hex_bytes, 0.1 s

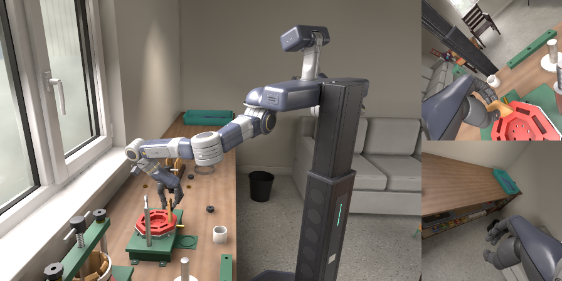R 480 331 1661, 0 100 0, -44 0 90, 16, tips 15 31 124, 23 63 126, 6 62 126, -10 40 66, -22 39 59. L -148 563 955, 3 100 0, -99 3 11, 16, tips 15 -31 125, 24 -62 126, 6 -62 125, -10 -40 66, -21 -39 60. Base. Camera 735, 0 31 95, 100 -1 0

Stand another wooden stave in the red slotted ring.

800800800800800800D60800800800800800800800800800800800800800800800800800800800800800D61800800800800800800800800800800800800800800800800800800
